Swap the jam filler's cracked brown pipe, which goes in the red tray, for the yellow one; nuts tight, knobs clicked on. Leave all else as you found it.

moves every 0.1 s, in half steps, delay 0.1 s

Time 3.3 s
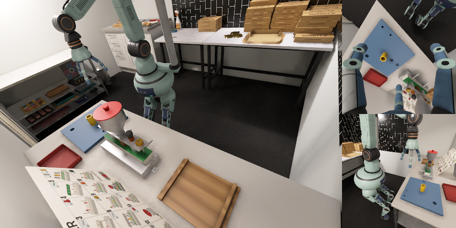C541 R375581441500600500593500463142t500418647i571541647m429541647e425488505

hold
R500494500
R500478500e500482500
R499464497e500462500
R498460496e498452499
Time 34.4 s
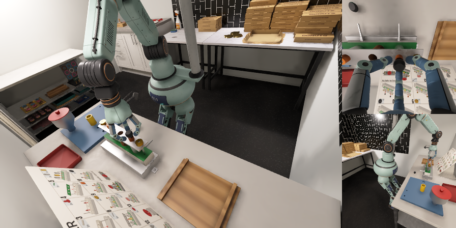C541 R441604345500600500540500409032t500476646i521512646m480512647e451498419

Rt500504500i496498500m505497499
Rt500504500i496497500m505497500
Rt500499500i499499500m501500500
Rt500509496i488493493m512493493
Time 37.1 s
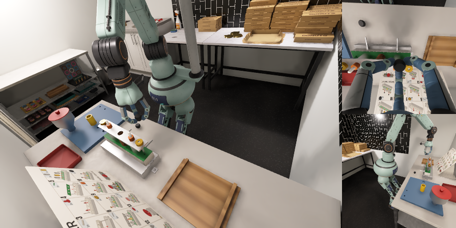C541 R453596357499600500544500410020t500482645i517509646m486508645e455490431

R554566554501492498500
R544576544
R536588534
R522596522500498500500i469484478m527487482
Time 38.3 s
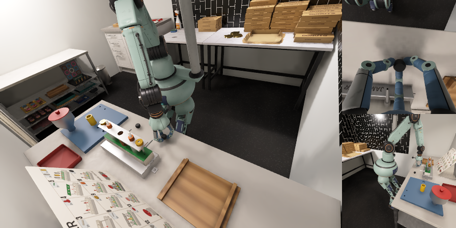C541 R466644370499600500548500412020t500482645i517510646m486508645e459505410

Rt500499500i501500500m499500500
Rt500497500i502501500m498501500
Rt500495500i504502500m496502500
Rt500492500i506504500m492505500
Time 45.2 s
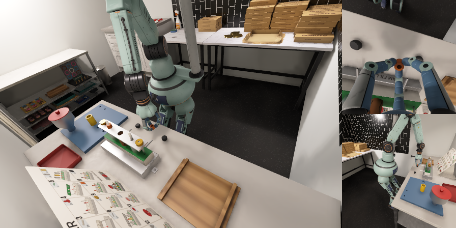C541 R453635380500600501563501422015t500485646i514508646m486508647e453496421

R499538502
R500526500t500509496i490495495m512493494
R500514500500500500500t500503498i496498498m504497498
Rt500499500i501501500m499500500
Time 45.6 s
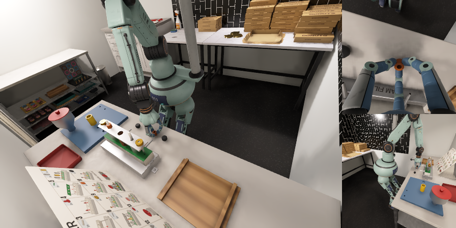C541 R453645380500600500563500422016t500485647i514508646m486508647e452502413

Rt500497500i503502500m497501500
Rt500495500i504502500m496502500
Rt500490500i508504500m493505499
Rt500493500i505503500m494504499
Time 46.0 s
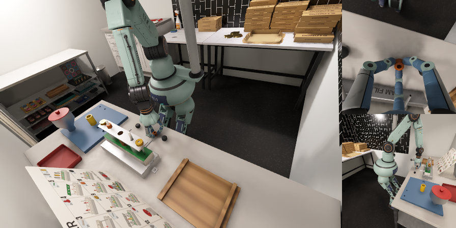C541 R453645380500600500563500422022t500482647i517510646m483509647e452503413

Rm497502500
hold
hold
R500484500
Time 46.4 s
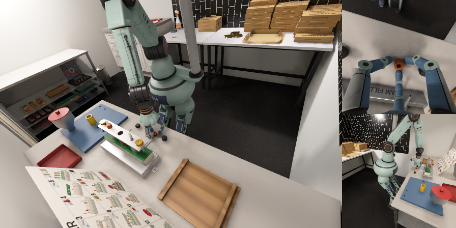C541 R453645380500600500563500422034t500475647i521512646m478513647e452503413

R500466500
R500442500
R500424500
R499410497
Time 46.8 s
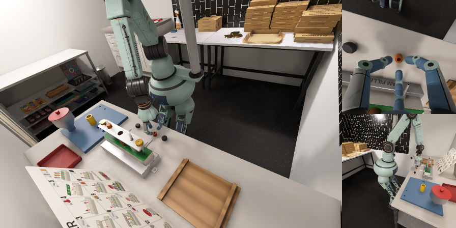C541 R453638380500600500563500422034t500475647i522512646m478512647e453498419

R498400496
R489398496
R476400493500502500500
R457412487502516501500
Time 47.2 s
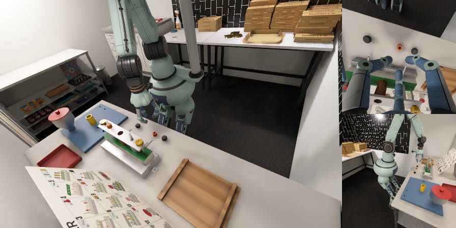C541 R452614380500600499563499422034t500475647i522512646m478512647e454487435

R439422481502528501500t500501500m501499500
R422438476500536500500t500504499i495497499m506497498
R411454474500540500500t500501500i499500500m501499500
R404458470502542501500t500504499i494497498m506497498
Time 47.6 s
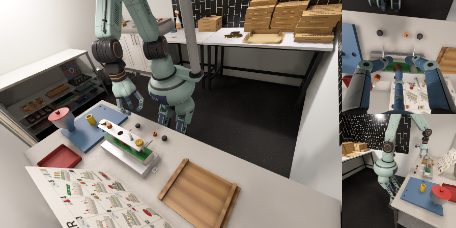C541 R437598376500600499544499410029t500477646i520511646m481511646e453484444

R408462472502540501500t500499501i501501501m498501501
R408464472500542500500
R411472474499542502500m497502501
R440508484501524503500
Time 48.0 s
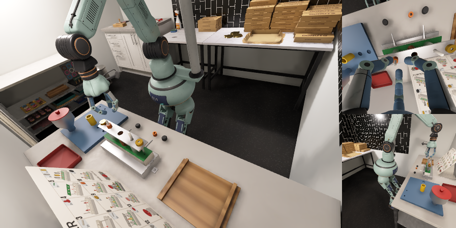C541 R417589369501600500514500401030t500477647i519512647m481511647e447486440

R468540491
R491548495
R500542500
R502540501
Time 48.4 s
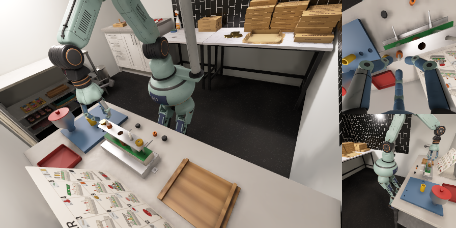C541 R411597367500600501507501400031t500476647i520512647m480512647e443490435

R500542500
R500540500
R501536503
R500528500
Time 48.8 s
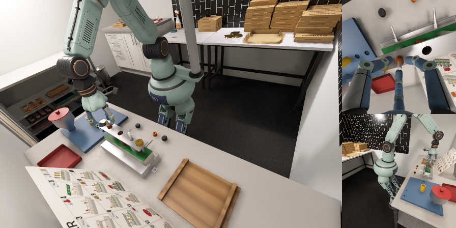C541 R411605368500600500507500400031t500476647i520512647m480512647e441492431

R500522500t500506500i495497500m505497500
hold
Rt500506500i495497500m505497500
R500500500t500506500i495497500m505497500
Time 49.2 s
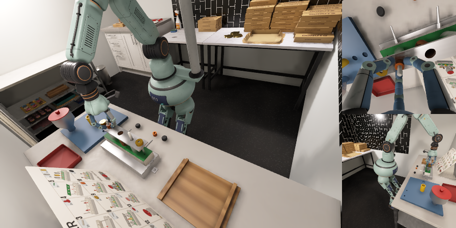C541 R411609368500600500507500400022t500481647i516510647m483510647e440494429

Rt500506500i495497500m505497500
Rt500506499i499499499m501500499
Rt500505497i493496496m507496496
Rt500508495i488493493m512493493
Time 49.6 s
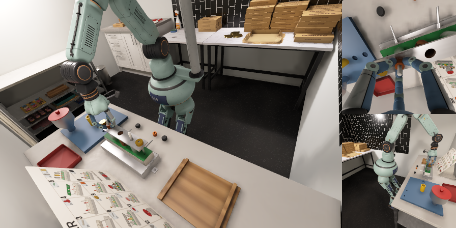C541 R411609368500600500507500400018t500485648i515509648m484509648e440494429

Rt500511493i483490490m517489490
Rt500511494i484491491m516490491
hold
Ri485492492m516491491
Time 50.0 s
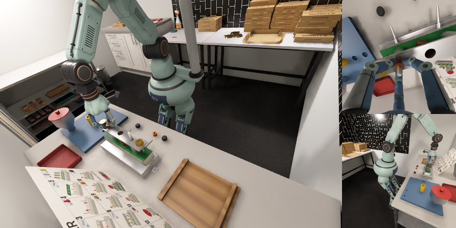C541 R411609368500600500507500400015t500486646i514508646m485509647e440494429

hold
R500498500
R500488500
R500478500
R500466500
R500458500
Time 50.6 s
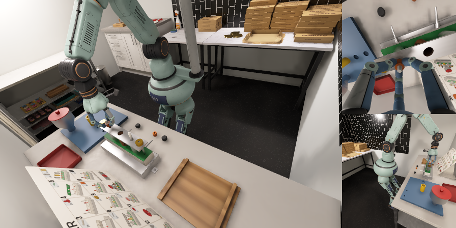C541 R411606368500600500507500400015t500486646i514508646m485509647e441493430

R500452500i484493492
R500444500
R507436504
R516440512
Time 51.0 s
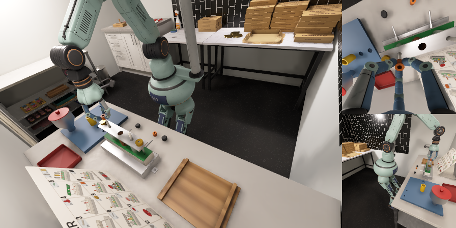C541 R411594368500600500507500400015t500486646i513508647m485509647e443490435

R539478529500498500500
R561524547500494500500
R570546554501494498500
R574552556501494498500
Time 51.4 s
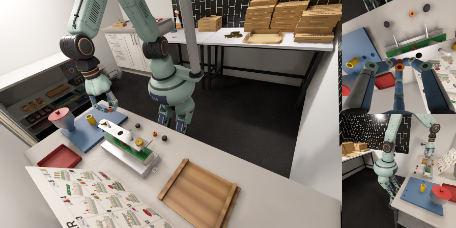C541 R421593375500600500510500400015t500486646i513508647m485509647e448485443

R567556552500494500500
R563564548500494500500
R553576540501494498500
R542586531
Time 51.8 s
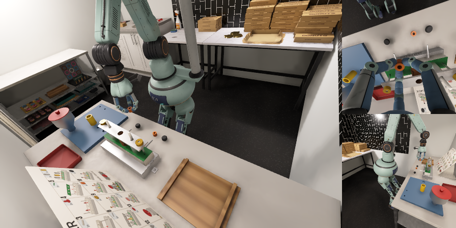C541 R434604385499600500513500401015t500486646i513508647m485509647e451483447

R526592519
R515596511
R506598506t500510495i484494491
R501592503498500499500
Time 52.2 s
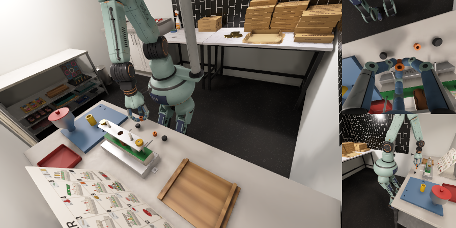C541 R440627390500600501515501401015t500486646i513508647m485509647e449489435

R499576502
R500556500
R502540501
R502528501t500508497i488495495m513494494
